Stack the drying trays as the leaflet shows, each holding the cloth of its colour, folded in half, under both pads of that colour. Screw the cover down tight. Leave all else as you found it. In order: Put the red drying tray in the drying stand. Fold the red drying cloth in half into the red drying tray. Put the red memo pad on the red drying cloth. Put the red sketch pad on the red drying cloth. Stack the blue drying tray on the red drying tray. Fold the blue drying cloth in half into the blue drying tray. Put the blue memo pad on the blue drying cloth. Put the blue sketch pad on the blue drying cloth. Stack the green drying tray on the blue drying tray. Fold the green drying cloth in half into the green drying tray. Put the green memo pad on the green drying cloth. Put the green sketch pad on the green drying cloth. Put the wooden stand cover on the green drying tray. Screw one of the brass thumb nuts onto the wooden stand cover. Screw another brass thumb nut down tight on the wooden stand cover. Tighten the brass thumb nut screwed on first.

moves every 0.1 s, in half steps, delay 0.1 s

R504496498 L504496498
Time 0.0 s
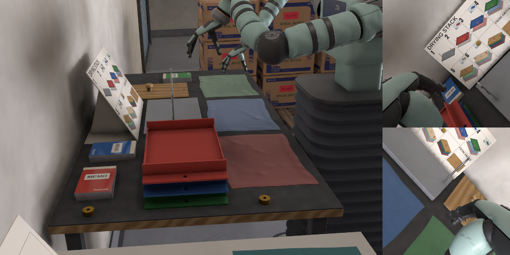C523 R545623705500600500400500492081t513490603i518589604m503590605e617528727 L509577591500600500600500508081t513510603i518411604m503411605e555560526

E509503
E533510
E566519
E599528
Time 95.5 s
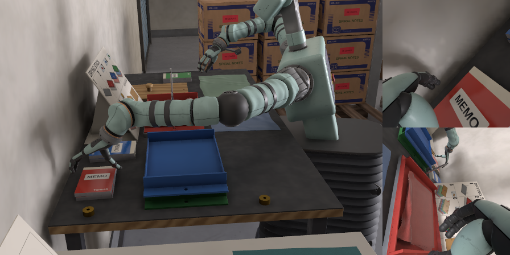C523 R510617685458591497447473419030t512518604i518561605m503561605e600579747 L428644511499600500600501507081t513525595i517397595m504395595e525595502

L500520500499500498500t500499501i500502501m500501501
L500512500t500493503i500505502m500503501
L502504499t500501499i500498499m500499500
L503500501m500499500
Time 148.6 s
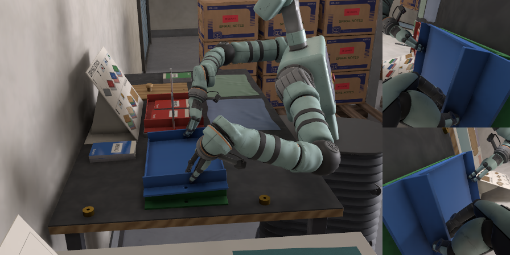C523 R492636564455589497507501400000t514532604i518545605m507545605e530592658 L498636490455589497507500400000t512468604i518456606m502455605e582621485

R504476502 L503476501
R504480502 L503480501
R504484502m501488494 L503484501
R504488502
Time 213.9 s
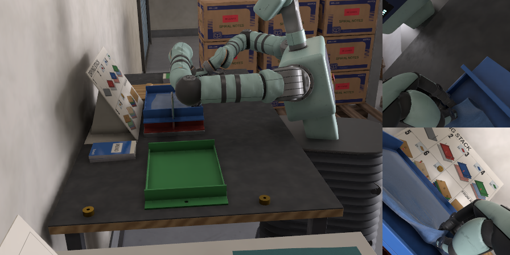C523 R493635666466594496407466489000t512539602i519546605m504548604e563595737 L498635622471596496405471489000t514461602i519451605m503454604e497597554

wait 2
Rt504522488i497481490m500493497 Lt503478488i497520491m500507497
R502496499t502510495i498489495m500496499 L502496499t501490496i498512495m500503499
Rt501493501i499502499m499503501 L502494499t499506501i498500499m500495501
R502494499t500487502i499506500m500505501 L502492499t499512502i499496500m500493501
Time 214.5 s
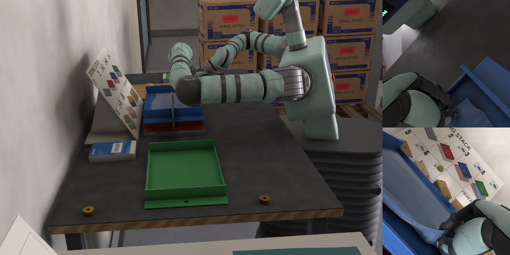C523 R492635666466594496407466489000t512538602i519547605m504548604e563595737 L498635622471596496405471489000t513463602i518451605m503452605e497597554

Rt501486503i499506500m500505501 L502492499t499513502i499496500
R502492499t500488502i499507501m500505501 L503492498t500511502i500494501m500494501
R503492498i500505500m500504500 L504490500i500495500m501494501
R503492498t500496500i500504500m500504500 L503490501t500505500i500495500m501493500
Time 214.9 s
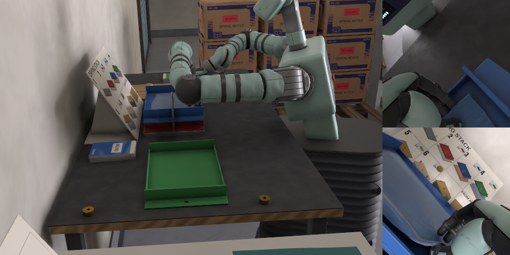C523 R493634666466594496407466489019t512523605i518555605m504554605e563595737 L498633622471596496405471489018t513476605i518446606m503446605e497596554

R503490498t500497500i500504500m500504500 L503490498
R504486500 L504488500i500497500m500498500
R506482498t500498500i500502500m500503500 L506484498501496502500t500502500i500498500m500499500
R509480499 L509480499501494502500t500502500
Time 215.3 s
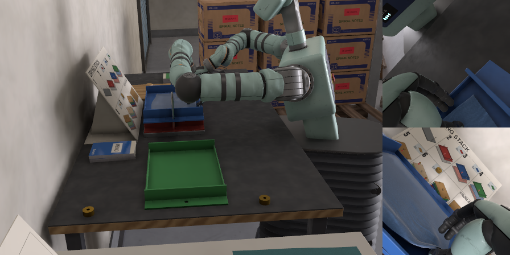C523 R493632666466594496407466489026t512520604i518559605m504558605e563593737 L498631622471596496405471487025t512479604i518442605m504441605e498594553

R510474501i500501500 L511474498500492500500i500499500e499492503
R510468501501498502500 L511470498500490500500
R511464502501494502500 L511466498500486500500
R510462505500490500500 L511464495500480500500
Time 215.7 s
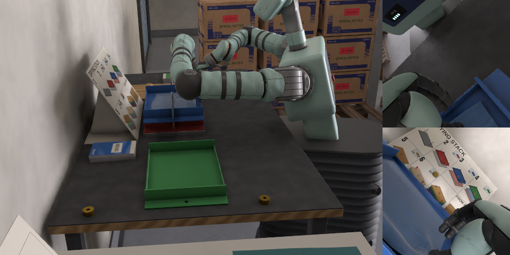C523 R495626667466594496407465487027t512520604i518559605m504560605e566589738 L500625622471596494407470480027t512481604i518441605m504441605e498590553

R508458509500484500500 L512460492500476500500
R506456513500480500500 L511458491500474500500
R507456515500476500500 L511456488500472500500
R505454516500476500500 L510454486500470500500
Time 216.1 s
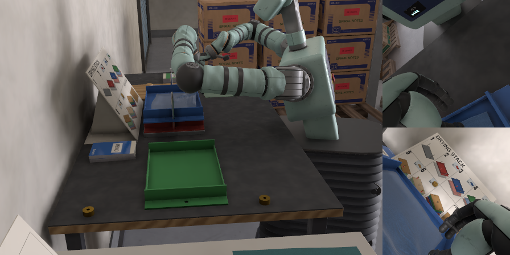C523 R496617669467594491410466473027t512520604i518559605m504560605e573584742 L503616620473595488413470462027t512481604i518441605m504441605e499584549

R505454516500478500500 L510458489501470497500
R504460514500480500500 L508464490501474497500
R504468510500484500500 L506470491500480500500
R503478505500488500500 L506480494500488500500
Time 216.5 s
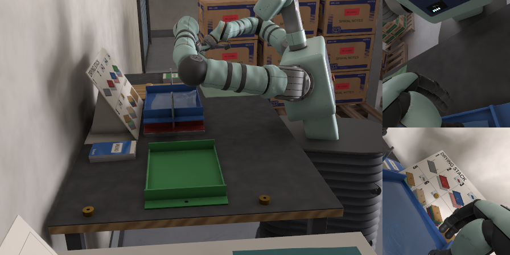C523 R497609672469594486415466460027t512520604i518559605m504560605e579580743 L504609618476596484422471445027t512481604i518441605m504441605e501578545

R501486502 L504488495500494500500
R500494500500498500500
L502496499
R503498498
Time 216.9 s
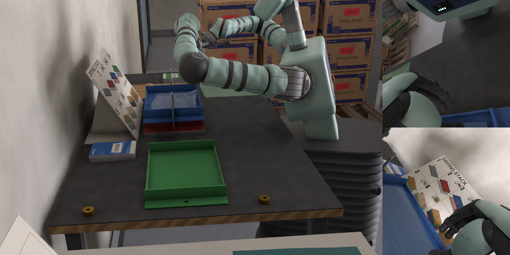C523 R497607673469594485416466458027t512520604i518559605m504560605e580579744 L505607618477596483423471443027t512481604i518441605m504441605e501577545

hold
Lt500502500i500497500m500499500
Lt500513502i500484500m499491501
Lt498531498i500468495m499474498
Lt500540490i500461489m500460492
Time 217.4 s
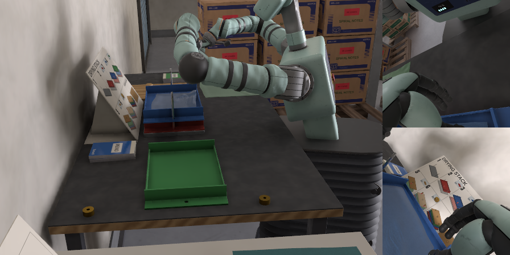C523 R497607673469594485416466458027t512520604i518559605m504560605e580579744 L505607618477596483423471443054t512494606i518424605m503430606e501577545

Lt499535485i500468486m500463488
Lt501523486i500480488m500473487
Lt501511491i500490493
Lm500494496
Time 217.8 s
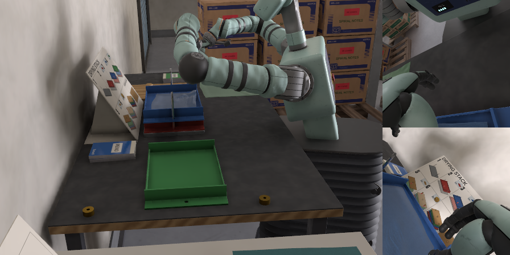C523 R497607673469594485416466458027t512520604i518559605m504560605e580579744 L505607618477596483423471443081t512530591i518391591m503391592e501577545

hold
R503496501502500499500 L501496494500498500500i500501500m500501500
R506496501502498496500 L499496487503494501500
R509496504505494492500 L494494475506490498500t500498502i500501501
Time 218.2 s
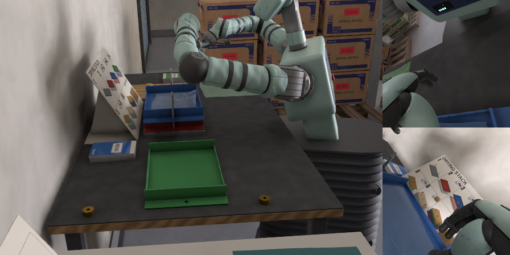C523 R497607673471594485416467457027t512520604i518559605m504560605e580579743 L504607617477596483424471441081t513531589i518391590m503390591e502577543

R514494507507490488500 L491490463508486497500t500496503i500502502m500502501
R518492513507488486500 L489488453511482498500t500499501i500499500m500499500
R521492515510486482500 L485486443512478500500t500497502i500502501m500501501
R523492514510484479500 L482484438512474497500t500500501m500501502
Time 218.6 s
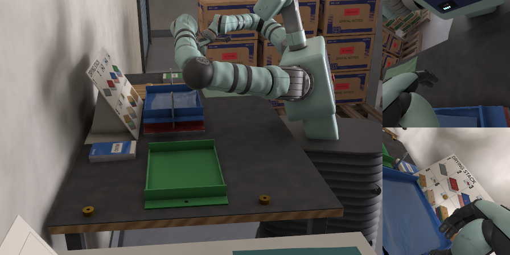C523 R501607676482598489417479448027t512520604i518559605m504560605e581577743 L501605607480597488433477430081t513528591i518392591m503391592e506578530

R523494514510482479500 L482486438514474496500t500499501i500502501m500501500
R522494517510482479500 L482486438512476497500t500495504i500504503m500502501
R524492515510482479500 L482486438512476497500t501500500i500498499m500501500
R524494515511484484500e494488494 L477488441512474497500t500497502i500500501m500502502
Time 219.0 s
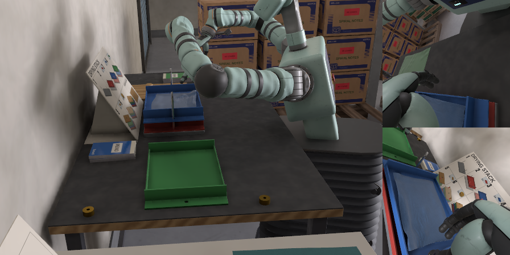C523 R507606680499600495423496436027t512520604i518559605m504560605e581575743 L497603594485599495447487416081t513526594i518395593m503393593e516579514

R522494517510484489500 L469492444510474496500t500501499
R522494517506484494500 L458496446507476496500t499500500i500502501m500500501
R521496518504486502500 L446500449506476494500t500495503i500505503m500502501
R519498519503486508500 L437504453503476493500t500501499i500501500m501500500
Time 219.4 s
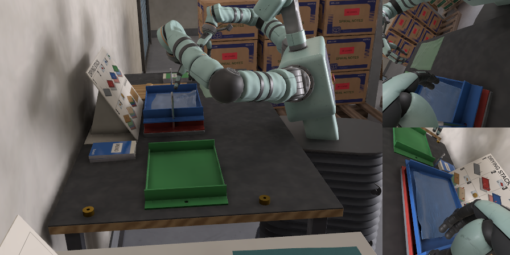C523 R511605684503600500432502427027t512520604i518559605m504560605e583574743 L488602582489599499464495407081t513525594i518396594m503394594e523580506

R519498519500486512500 L430508454501476494500t500498501i500502502m500502501
R519498519500486514500 L428508454501476494500t500502500i500500501m500501502
R519498519500486514500 L428510454501476494500t500498501m500501500
R520496516500486514500 L429510455501476494500t500501499m500501501
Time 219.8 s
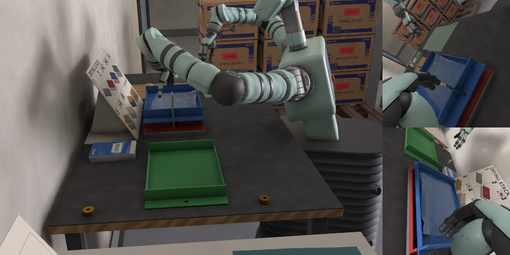C523 R515605688493600500440496420027t512520604i518559605m504560605e591575745 L472605571495600500482499402081t513524595i518397595m503395596e522582507

R518496517500486512500 L430512457501476494500t500499500i500503501m500502501
R517498515499488510500 L429518463500480496500t500495503i500505503m500503502
R512498511499492510500 L430526471500482496500t500501500i501500500m500499500
R510498508500494507500 L433536481499486498500t500500501i500501501m500501500
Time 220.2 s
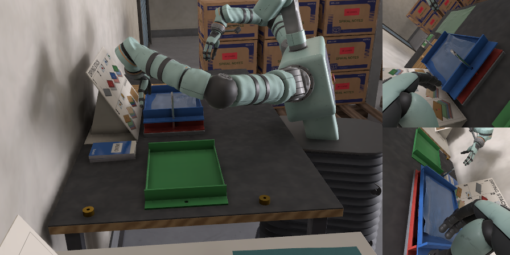C523 R518605691484599499448491415027t512520604i518559605m504560605e598576746 L456609562500600501498501400081t513522597i518400597m503397597e517585511

L434546490498490501500t500502499i500498499m500499500
R504498502500498500500 L437552498498492501500t500501499m500500501
L436556500499494503500
L442552502499494503500
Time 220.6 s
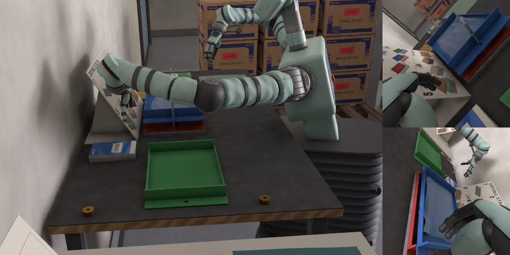C523 R518605692483598499450490414027t512520604i518559605m504560605e599576746 L441621560501600501504501400081t513523596i518398596m503396597e509591521

R502496499 L449546502498494501500e463536571
L462534503
L476524503498498501500
L488512503
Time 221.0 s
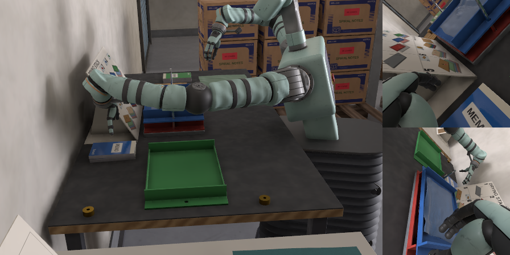C523 R518605692483599499450490414027t512520604i518559605m504560605e599576746 L432630560501600501508501400081t513524595i518398596m503397598e502596533

hold
hold
hold
hold
hold
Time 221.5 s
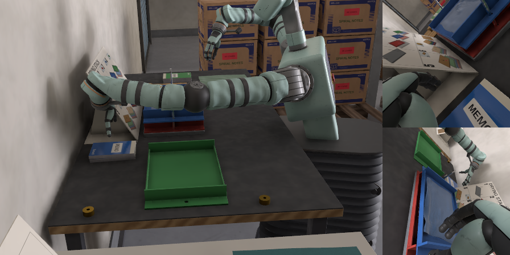C523 R518605692483599499450490414027t512520604i518559605m504560605e599576746 L431630560500600500508500400081t513524595i518398596m503397598e502596535

hold
R503498501 L506496501
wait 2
L506498501
L506502501
